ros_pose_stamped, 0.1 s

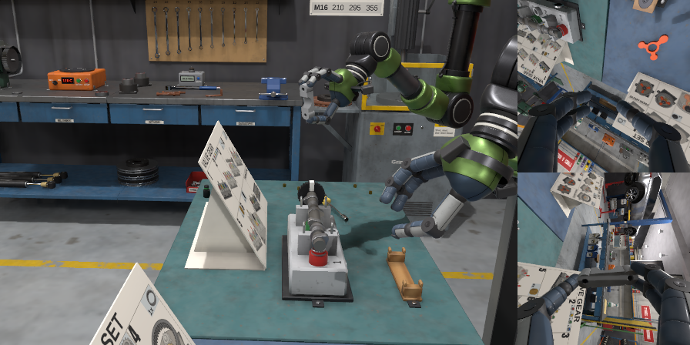R 505 86 386, 70 69 -18, 11 15 98, 69, tips 0 -41 145, 12 45 147, -12 45 147. L 409 573 325, 62 -33 -72, -1 91 -42, 36, tips 0 27 145, 12 -26 146, -12 -26 146. Base. Camera 569 1191 585, 4 -95 -32, -100 -5 1
right_pose: {position: {x: 0.5051, y: 0.0862, z: 0.3861}, orientation: {x: 0.288, y: 0.713, z: 0.587, w: 0.253}}
right_gripper: {position: 0.0693}
right_thumb: {thumb_x: 0.0000, thumb_y: -0.0410, thumb_z: 0.1449}
right_index: {index_x: 0.0115, index_y: 0.0454, index_z: 0.1465}
right_middle: {middle_x: -0.0115, middle_y: 0.0452, middle_z: 0.1467}
left_pose: {position: {x: 0.4087, y: 0.5727, z: 0.3255}, orientation: {x: -0.073, y: 0.923, z: -0.203, w: 0.317}}
left_gripper: {position: 0.0357}
left_thumb: {thumb_x: 0.0000, thumb_y: 0.0268, thumb_z: 0.1453}
left_index: {index_x: 0.0115, index_y: -0.0258, index_z: 0.1465}
left_middle: {middle_x: -0.0115, middle_y: -0.0262, middle_z: 0.1461}
base: {forward: 0.0000, left: 0.0000, turn_left: 0.000}

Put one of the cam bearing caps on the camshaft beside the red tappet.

right_pose: {position: {x: 0.5028, y: 0.1230, z: 0.4031}, orientation: {x: 0.122, y: 0.765, z: 0.567, w: 0.280}}
right_gripper: {position: 0.0546}
right_thumb: {thumb_x: 0.0000, thumb_y: -0.0254, thumb_z: 0.1423}
right_index: {index_x: 0.0115, index_y: 0.0297, index_z: 0.1455}
right_middle: {middle_x: -0.0115, middle_y: 0.0304, middle_z: 0.1456}
left_pose: {position: {x: 0.4087, y: 0.5726, z: 0.3255}, orientation: {x: -0.073, y: 0.923, z: -0.203, w: 0.317}}
left_gripper: {position: 0.0359}
left_thumb: {thumb_x: 0.0000, thumb_y: 0.0264, thumb_z: 0.1454}
left_index: {index_x: 0.0115, index_y: -0.0261, index_z: 0.1469}
left_middle: {middle_x: -0.0115, middle_y: -0.0263, middle_z: 0.1461}
base: {forward: -0.0001, left: 0.0000, turn_left: 0.000}
